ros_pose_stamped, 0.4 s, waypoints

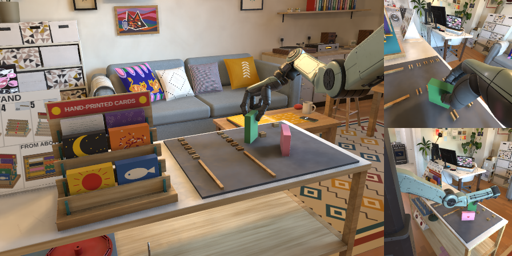R 318 -630 103, 20 39 -90, 89 -46 0, 18, tips 20 38 148, 31 75 150, 8 75 150, -13 50 70. Base. Camera 463 467 469, 8 -93 -35, -100 -7 -4
pose: {position: {x: 0.3183, y: -0.6300, z: 0.1031}, orientation: {x: -0.833, y: -0.506, z: -0.192, w: 0.117}}
gripper: {position: 0.0182}
thumb: {thumb_x: 0.0199, thumb_y: 0.0377, thumb_z: 0.1482}
index: {index_x: 0.0307, index_y: 0.0752, index_z: 0.1496}
middle: {middle_x: 0.0082, middle_y: 0.0749, middle_z: 0.1498}
ring: {ring_x: -0.0135, ring_y: 0.0497, ring_z: 0.0705}
base: {forward: 0.0000, left: 0.0000, turn_left: 0.000}

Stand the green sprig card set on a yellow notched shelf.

pose: {position: {x: 0.3183, y: -0.6300, z: 0.1191}, orientation: {x: -0.837, y: -0.501, z: -0.188, w: 0.117}}
gripper: {position: 0.0033}
thumb: {thumb_x: 0.0219, thumb_y: 0.0616, thumb_z: 0.1399}
index: {index_x: 0.0291, index_y: 0.0637, index_z: 0.1460}
middle: {middle_x: 0.0075, middle_y: 0.0626, middle_z: 0.1450}
ring: {ring_x: -0.0135, ring_y: 0.0514, ring_z: 0.0675}
base: {forward: -0.0004, left: 0.0000, turn_left: -0.001}
